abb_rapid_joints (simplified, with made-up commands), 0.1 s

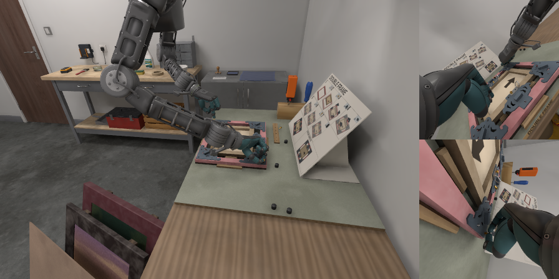R joints -35 17 9 95 -79 14 27, 360 -396 885, 65 -46 -61, 58 82 0, 0, tips 18 36 106, 19 55 108, 7 44 67, -10 41 60. L joints -19 19 -67 106 -62 -37 61, 188 -115 955, 32 -24 -92, -72 56 -40, 0, tips 21 -44 80, 17 -48 125, 6 -44 75, -10 -40 66. Torso joints 600. Base. Camera 133 -1050 1392, 3 86 -52, 100 -6 -5
T_ROB_R: MoveAbsJ [-35.2,16.9,8.7,95.2,-78.6,14.0,27.1], v10, fine, tool0;
T_ROB_R: g_MoveTo 0.0;
T_ROB_R: Set_thumb [17.8,35.6,106.4];
T_ROB_R: Set_index [18.7,54.7,107.9];
T_ROB_R: Set_middle [6.9,44.4,67.1];
T_ROB_R: Set_ring [-9.9,41.2,60.0];
T_ROB_L: MoveAbsJ [-19.3,19.1,-67.4,106.5,-61.5,-36.9,61.3], v10, fine, tool0;
T_ROB_L: g_MoveTo 0.0;
T_ROB_L: Set_thumb [20.8,-43.9,80.3];
T_ROB_L: Set_index [17.2,-47.8,124.5];
T_ROB_L: Set_middle [6.3,-44.0,74.7];
T_ROB_L: Set_ring [-10.1,-40.0,66.0];
Set_torso [600.2];
Set_base [0.0,0.0,0.0];

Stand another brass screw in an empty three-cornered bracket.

T_ROB_R: MoveAbsJ [-35.2,16.6,8.7,95.0,-78.5,14.1,26.6], v20, fine, tool0;
T_ROB_R: Set_thumb [17.8,36.7,104.9];
T_ROB_R: Set_index [18.8,52.6,106.7];
T_ROB_R: Set_middle [6.9,44.4,67.3];
T_ROB_L: Set_thumb [20.7,-44.6,80.1];
T_ROB_L: Set_index [17.1,-47.2,124.5];
T_ROB_L: Set_middle [6.5,-43.6,75.2];
T_ROB_L: Set_ring [-9.6,-39.6,66.6];
Set_base [0.0,0.2,0.0];
